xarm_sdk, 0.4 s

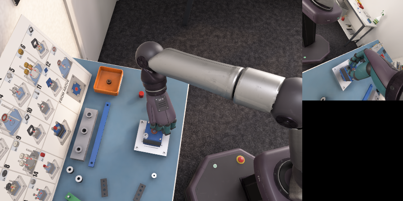R 430 -257 123, 2 0 -100, -12 99 0, 16, tips 15 31 125, 24 62 125, 6 62 125, -10 40 66, -21 39 59. Base. Camera 584 14 925, -15 -40 -91, -97 24 6
arm.set_servo_cartesian([430.5, -256.9, 122.6, -179.9, 0.9, -172.9])
arm.set_gripper_position(140)
arm.move_thumb(15.0, 31.2, 124.8)
arm.move_index(24.2, 62.0, 125.5)
arm.move_middle(5.9, 62.1, 125.2)
arm.move_ring(-9.6, 40.4, 65.7)
arm.move_little(-21.2, 39.0, 59.3)
base.move(0.0, 0.0, 0.0)

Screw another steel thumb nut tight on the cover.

arm.set_servo_cartesian([430.2, -256.8, 109.1, -179.9, -0.1, -145.8])
arm.set_gripper_position(139)
arm.move_thumb(15.1, 31.2, 124.8)
arm.move_middle(5.9, 62.2, 125.1)
arm.move_ring(-9.6, 40.4, 65.8)
arm.move_little(-20.8, 38.9, 59.1)
base.move(-0.1, 0.1, 0.0)
